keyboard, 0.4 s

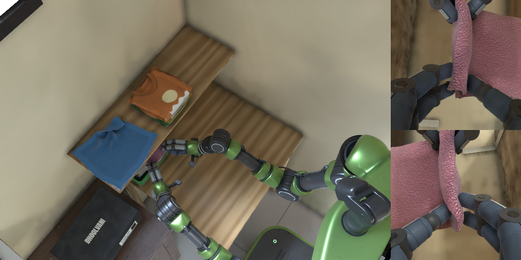R -181 1495 650, -100 5 5, -5 -100 4, 7, tips 0 -13 145, 12 10 148, -12 12 147. L -234 1495 575, -38 6 92, 5 100 -4, 6, tips 0 16 145, 12 -8 148, -12 -6 148. Base. Camera 2493, -4 90 44, 100 4 0

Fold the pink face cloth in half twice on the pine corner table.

R> a40 f10 w32 i1 j2 x7 L> a40 f10 w32 i1 j2 x6
